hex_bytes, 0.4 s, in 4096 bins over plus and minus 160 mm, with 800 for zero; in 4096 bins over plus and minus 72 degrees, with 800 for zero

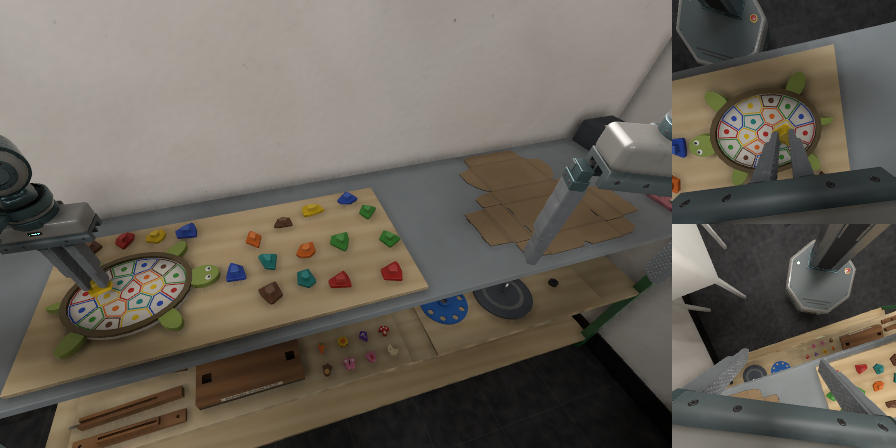R 315 310 248, 0 100 0, -98 0 20, 128. L -450 499 352, 0 100 0, -98 0 -22, 17. Base. Camera 573, 0 71 71, 100 0 0

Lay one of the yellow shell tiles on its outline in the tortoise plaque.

7FB7FE8038008008000007FF804853800800800FFF800800800
